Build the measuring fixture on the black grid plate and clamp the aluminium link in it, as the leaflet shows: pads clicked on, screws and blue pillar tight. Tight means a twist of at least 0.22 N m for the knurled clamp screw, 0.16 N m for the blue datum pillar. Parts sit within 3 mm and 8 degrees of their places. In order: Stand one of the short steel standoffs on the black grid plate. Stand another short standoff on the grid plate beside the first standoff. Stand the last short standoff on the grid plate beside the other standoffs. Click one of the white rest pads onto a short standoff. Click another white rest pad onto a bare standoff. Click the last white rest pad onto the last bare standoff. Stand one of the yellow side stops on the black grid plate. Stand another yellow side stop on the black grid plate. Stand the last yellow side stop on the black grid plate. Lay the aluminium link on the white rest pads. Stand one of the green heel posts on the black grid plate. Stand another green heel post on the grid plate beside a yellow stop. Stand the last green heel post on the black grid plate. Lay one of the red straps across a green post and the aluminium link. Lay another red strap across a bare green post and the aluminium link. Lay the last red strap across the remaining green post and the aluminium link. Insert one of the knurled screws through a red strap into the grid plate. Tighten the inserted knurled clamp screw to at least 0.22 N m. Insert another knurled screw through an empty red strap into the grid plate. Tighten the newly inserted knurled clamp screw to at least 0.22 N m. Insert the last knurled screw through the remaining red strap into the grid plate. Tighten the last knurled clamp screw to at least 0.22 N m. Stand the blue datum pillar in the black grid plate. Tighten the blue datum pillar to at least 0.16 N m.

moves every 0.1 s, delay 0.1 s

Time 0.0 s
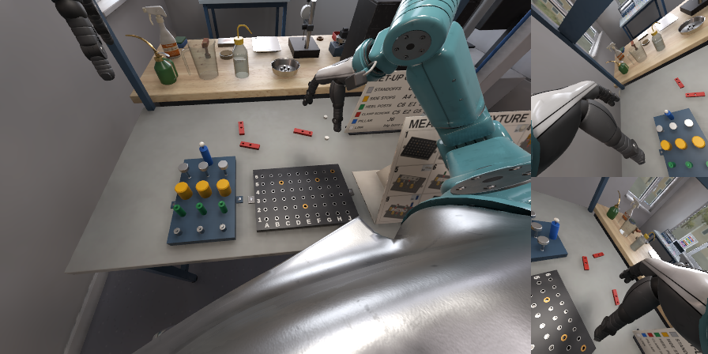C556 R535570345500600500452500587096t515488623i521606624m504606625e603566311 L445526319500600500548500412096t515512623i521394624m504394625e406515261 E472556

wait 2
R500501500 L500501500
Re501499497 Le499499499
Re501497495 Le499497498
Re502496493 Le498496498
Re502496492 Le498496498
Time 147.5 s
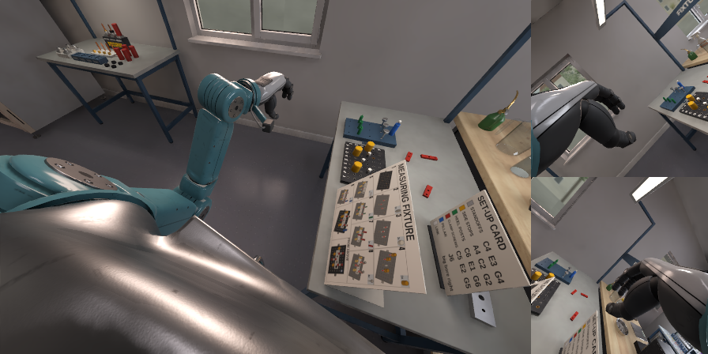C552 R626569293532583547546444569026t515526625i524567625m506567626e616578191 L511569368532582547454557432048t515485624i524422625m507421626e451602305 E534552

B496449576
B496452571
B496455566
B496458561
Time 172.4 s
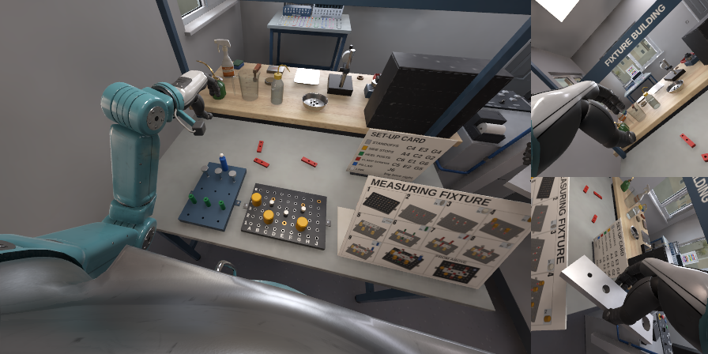C553 R661580320528596502453512588046t515515625i524576625m506576626e624562249 L463569362514583555480556420048t515485624i524422625m507421626e424601283 E514553

R448501516500506503500
R448501517500506503500
R448500517500506503500
R448500517500505503500
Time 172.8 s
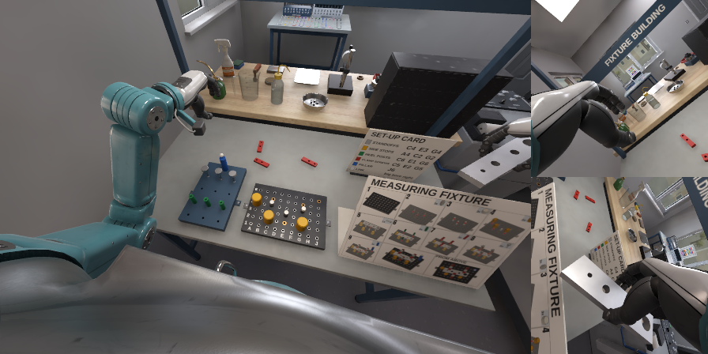C553 R639581327525597499461511592046t515515625i524576625m506576626e619571252 L463569362514583555480556420048t515485624i524422625m507421626e424601283 E514553

R448500516500505503500
R449500516500506502500
R449500517500506502500
R449500517500505503500
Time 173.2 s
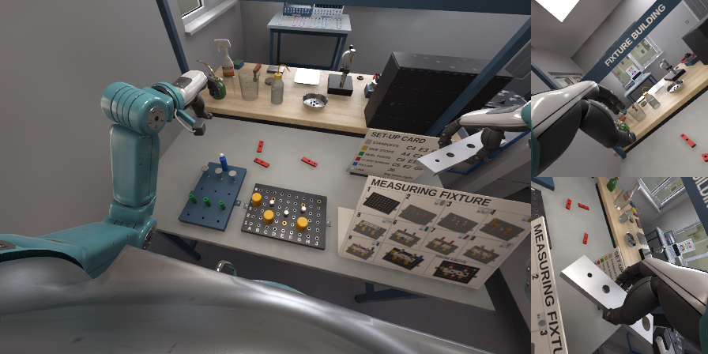C553 R617582334521598497469510594046t515515625i524576625m506576626e612576258 L463569362514583555480556420048t515485624i524422625m507421626e424600283 E514553

R448500517501505503500e475509520
R448500516501506503500
R448500516500506503500
R449499516500506502500
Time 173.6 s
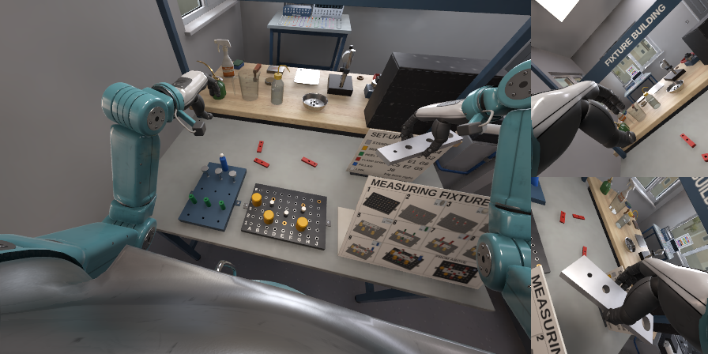C553 R595583341517598496476508597046t515515625i524576625m506576626e601579266 L464569362514583555480556420048t515485624i524422625m507421626e424601283 E514553

R449500517501505502500
R449500517501505502500
R449500516501506502500e475498518
R448499516501506502500e483491516
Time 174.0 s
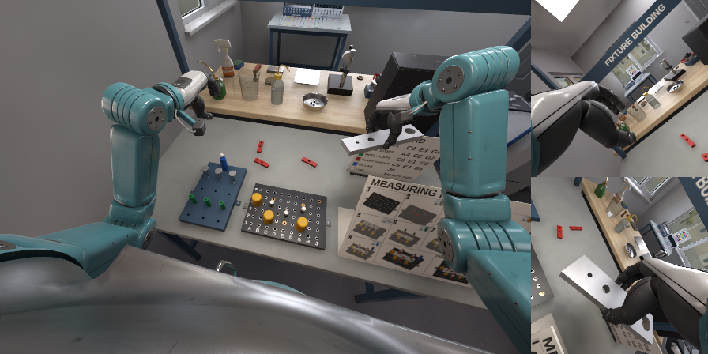C553 R576583347514599495483507598046t515515625i524576625m506576626e592579272 L463569362513583555480556420048t515485624i524422625m507421626e424601283 E514553

R448501515501506503500e490485515
R449502514501506503500e492483514
R452511507501506503500e493488511
R455520500502506503500e496495505
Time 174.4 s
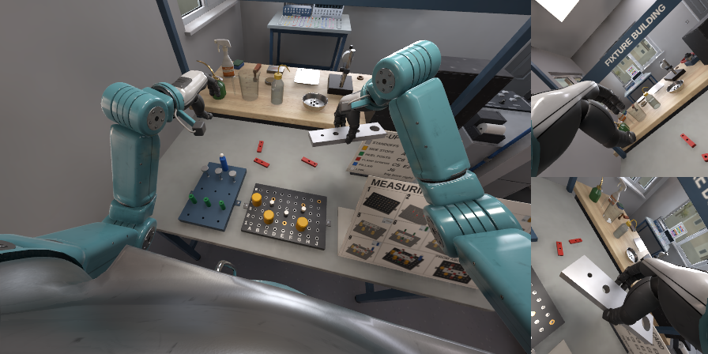C553 R554584353511599496492505600046t515515625i524576625m506576626e586574279 L463569362514583555480556420048t515485624i524422625m507421626e424600283 E514553

R463531490502507503500e503502498
R471538481501507503500e504510492
R477542477501506503500e500520486
R478542476501506503500e494526484
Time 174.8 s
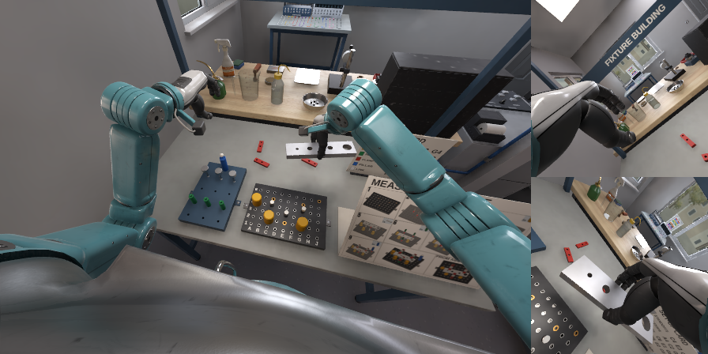C553 R538601346506600497503503600046t515515625i524576625m506576626e585577277 L463569362514583555480556420048t515485624i524422625m507421626e424601283 E514553

R478542476501506502500e491528483
R477542476501506502500e489527483
R477542476501506502500e488525482
R478542476501506502500e487523482
